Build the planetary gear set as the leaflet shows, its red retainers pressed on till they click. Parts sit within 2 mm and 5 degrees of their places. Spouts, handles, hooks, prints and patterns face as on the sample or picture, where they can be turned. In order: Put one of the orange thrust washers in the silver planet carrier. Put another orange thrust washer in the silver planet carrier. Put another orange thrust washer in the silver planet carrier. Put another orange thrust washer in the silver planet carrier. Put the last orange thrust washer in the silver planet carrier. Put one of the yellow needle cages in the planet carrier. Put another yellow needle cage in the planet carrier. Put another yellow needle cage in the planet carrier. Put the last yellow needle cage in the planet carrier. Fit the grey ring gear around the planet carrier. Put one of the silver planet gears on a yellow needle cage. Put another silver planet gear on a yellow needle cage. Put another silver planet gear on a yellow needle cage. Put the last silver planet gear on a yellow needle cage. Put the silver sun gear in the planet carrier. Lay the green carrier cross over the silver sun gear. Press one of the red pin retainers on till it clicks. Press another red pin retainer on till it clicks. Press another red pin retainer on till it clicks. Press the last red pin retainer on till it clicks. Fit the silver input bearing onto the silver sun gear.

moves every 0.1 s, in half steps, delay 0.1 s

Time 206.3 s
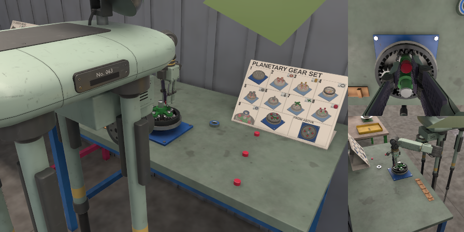C526 R494619533500600500579500439020e408570506

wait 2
R500502500
R500506500
R500508500
R500510500
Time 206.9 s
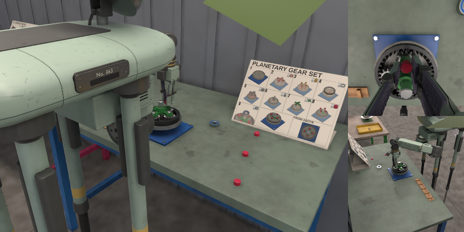C526 R494620533500600500579500439020e408570506

R500510500
R500510500
R500510500
R500510500
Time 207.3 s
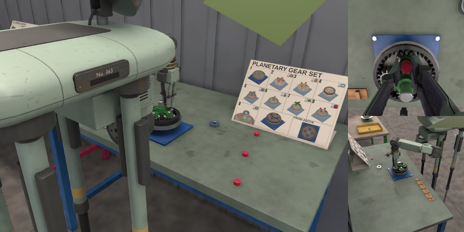C526 R494622533500600500579500439020e408571506

R500510500
R500512500
R500518500
R500520500
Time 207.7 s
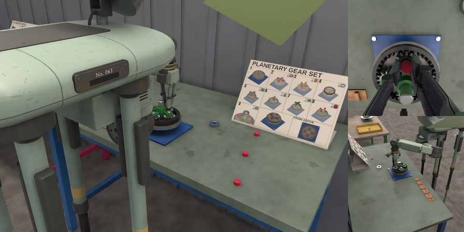C526 R494622533500600500579500439020e408571506

R500522500
hold
hold
R500512500
R500506500
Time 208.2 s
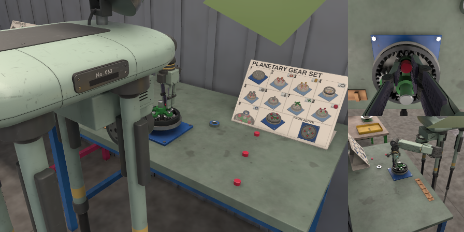C526 R494623533500600500579500439020e408571507

R500500500
R500498500
R500496500
hold
hold
R500500500
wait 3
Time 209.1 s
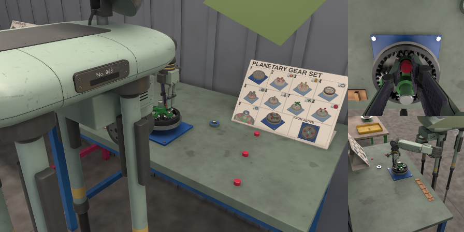C526 R494623533500600500579500439020e408571506

R500500500500500500510
R500500500500500500505
hold
hold
hold
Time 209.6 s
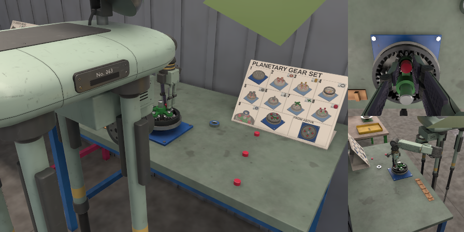C526 R494623533500600500579500439025e408571506

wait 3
R500494500
R500492500
hold
hold
R501480498500500500508
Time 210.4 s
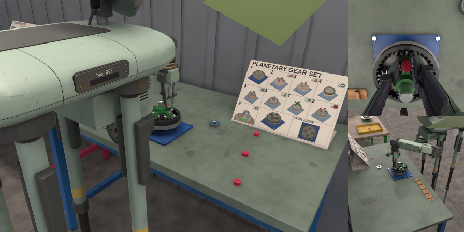C526 R494622533500600500579500439025e408571506

R508462494
R533460476500504500500
R560474453499506502500
R578492440500508503500e558488543
